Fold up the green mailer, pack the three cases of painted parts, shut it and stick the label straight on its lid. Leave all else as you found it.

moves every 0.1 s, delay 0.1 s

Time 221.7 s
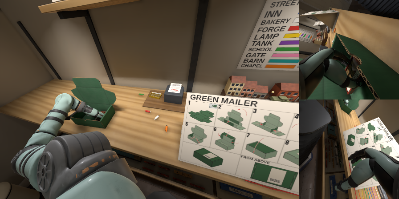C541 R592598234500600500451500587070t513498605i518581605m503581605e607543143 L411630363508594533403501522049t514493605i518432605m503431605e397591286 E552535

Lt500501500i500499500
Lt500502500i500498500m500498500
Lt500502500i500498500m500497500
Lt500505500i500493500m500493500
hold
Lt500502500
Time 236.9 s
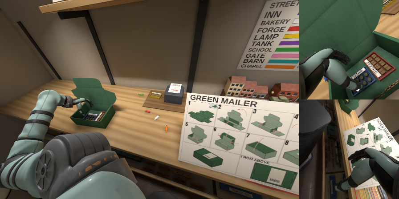C541 R592598234500600500451500587070t513498605i518581605m503581605e607543143 L396612368514599497478500403063t513499605i518423605m503423605e394587278 E552535

L538485489501510501500
L547493486501513502500
L551497484501514501500
L552498484501513501500e502504499
L552498485501514501500e502504503
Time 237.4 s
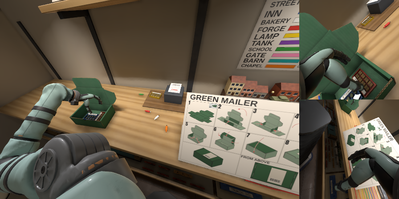C541 R592598234500600500451500587070t513498605i518581605m503581605e607543143 L417605361510599496459501409066t513500605i518421605m503421605e393585275 E552535

L551497486501514501500e501501507
L551498487500513501500e501501512
L552498489500511501500
L552498495500509500500
L552498500500507500500
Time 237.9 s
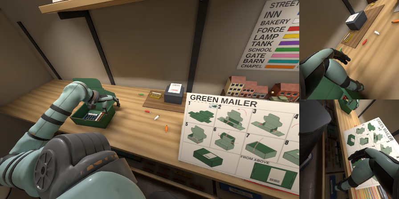C541 R592598234500600500451500587070t513498605i518581605m503581605e607543143 L448605355505600496438500422066t513500605i518421605m503421605e394585283 E552535

L552498505501505499500e509498539
L552499510e514497545
L550498515500500499500e517495548
L546498520500498499500
L541498527501495499500
